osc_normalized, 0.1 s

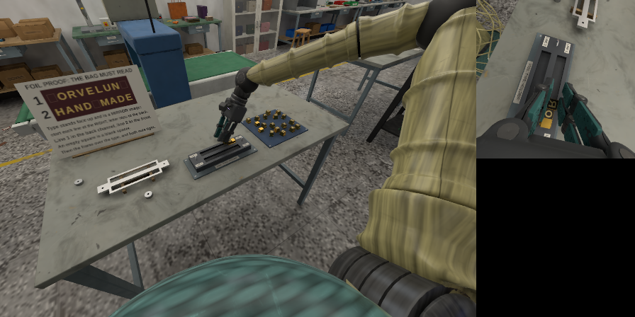R 687 -173 83, -9 49 -87, 98 19 0, 19. Base. Camera 126 -29 541, 65 -25 -72, -36 -93 0

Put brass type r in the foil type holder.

[0.003, -0.001, -0.015, 0.000, 0.000, 0.000, 0.99, 0.000, 0.000, 0.000]
